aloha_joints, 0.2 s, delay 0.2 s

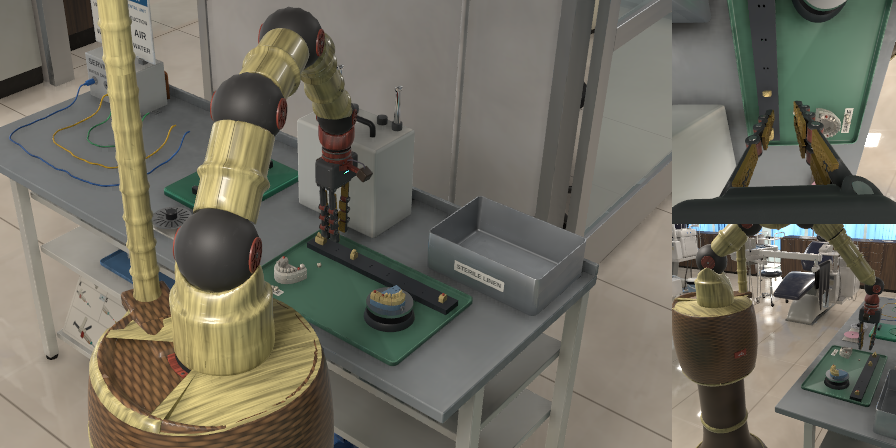R joints -46 47 26 66 -1 41 -65, 510 499 110, -1 -2 -100, -93 -38 1, 32. Torso joints 418. Base. Camera -417 -1182 1355, 41 74 -54, 88 -48 0
[-0.807, 0.812, 0.461, 1.160, -0.010, 0.717, -1.142, 0.24, 0.418, 0.000, 0.000, 0.000]

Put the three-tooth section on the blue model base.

[-0.863, 1.009, 0.376, 0.956, -0.006, 0.795, -1.121, 0.25, 0.418, 0.000, 0.000, 0.000]
